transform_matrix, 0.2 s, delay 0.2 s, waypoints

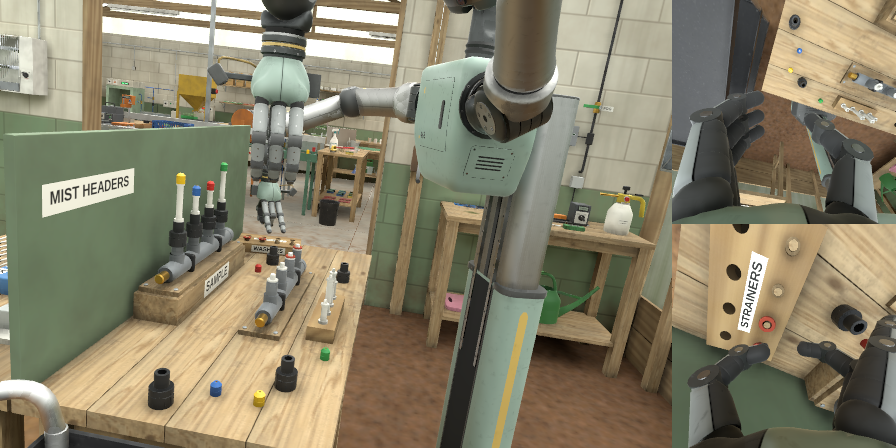R 483 -471 95, 0 2 -100, -35 94 2, 28, tips 0 -24 129, 23 101 131, 0 22 131, -23 99 132. L 494 398 397, -1 0 -100, 0 -100 0, 47, tips 0 33 144, 23 -31 147, 0 -31 147, -23 -31 147. Base. Camera 512 1092 483, -16 -96 -22, -98 14 12
right matrix: -0.938 -0.346 0.005 0.483 -0.346 0.938 0.020 -0.471 -0.011 0.017 -1.000 0.095; gripper: 0.028; thumb: 0.000 -0.024 0.129; index: 0.023 0.101 0.131; middle: 0.000 0.022 0.131; ring: -0.023 0.099 0.132
left matrix: 1.000 0.000 -0.007 0.494 0.000 -1.000 0.001 0.398 -0.007 -0.001 -1.000 0.397; gripper: 0.047; thumb: 0.000 0.033 0.144; index: 0.023 -0.031 0.147; middle: 0.000 -0.031 0.147; ring: -0.023 -0.031 0.147
base: 0.000 0.000 0.000

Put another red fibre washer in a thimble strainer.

right matrix: -0.967 -0.255 0.004 0.487 -0.255 0.967 0.008 -0.494 -0.005 0.007 -1.000 0.076; thumb: 0.000 -0.025 0.129; index: 0.023 0.104 0.128; middle: 0.000 0.022 0.130; ring: -0.023 0.103 0.129
left matrix: 1.000 0.001 -0.001 0.494 0.001 -1.000 0.000 0.399 -0.001 0.000 -1.000 0.397; thumb: 0.000 0.033 0.145; index: 0.023 -0.032 0.147; middle: 0.000 -0.032 0.147; ring: -0.023 -0.032 0.147
